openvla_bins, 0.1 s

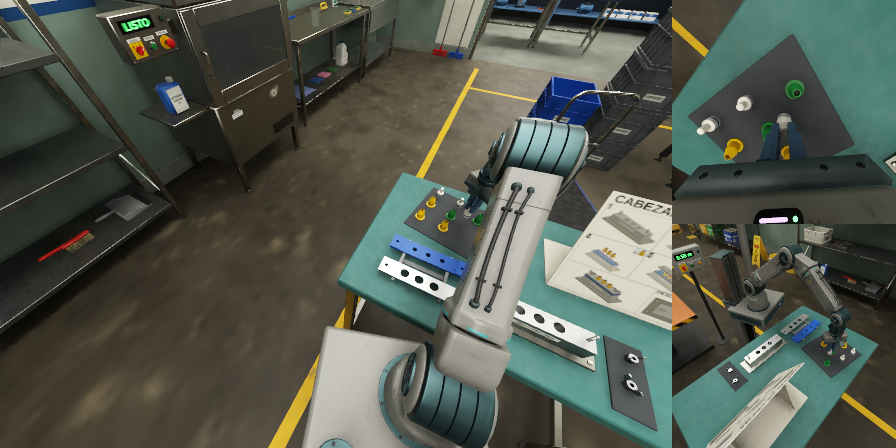R 466 -57 830, 0 62 78, 35 73 -58, 11. Base. Camera 688, 0 -63 -78

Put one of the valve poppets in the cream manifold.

130 125 112 128 128 128 14 128 128 128
